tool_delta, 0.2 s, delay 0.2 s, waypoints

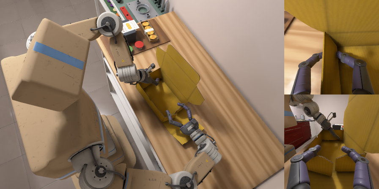R 211 861 351, -57 7 82, 82 1 57, 56, tips 0 -38 146, 0 35 146. L 128 905 559, 59 70 41, 57 0 -82, 25, tips 0 19 144, 0 -22 145. Base. Camera 936, 5 90 44, 100 -6 0

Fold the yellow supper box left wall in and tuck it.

R491500501499500500498t500501500i500499500 L498497502500499500497t500499501i500505500 B500500500
